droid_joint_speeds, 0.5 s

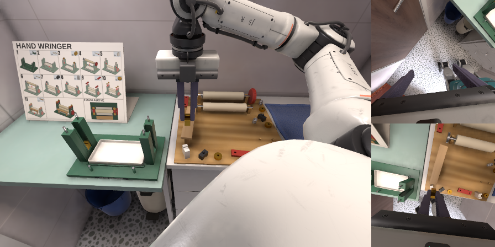R joints 102 72 -80 118 -76 107 97, 362 -327 1045, -1 0 -100, -74 -68 1, 16. L joints -12 129 43 110 135 -98 42, 335 286 1177, 0 0 -100, 0 -100 0, 128. Torso joints 358. Base. Head -48 42. Camera 127 -62 1334, 50 -55 -67, -74 -67 0

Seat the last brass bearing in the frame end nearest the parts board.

[0.20, -0.65, -0.19, -0.45, 0.05, -0.07, 0.28, 0.95, 0.00, 0.01, 0.00, -0.01, 0.00, 0.00, 0.00, 0.00, -0.002, 0.000, 0.000, 0.000, 0.00, 0.00]
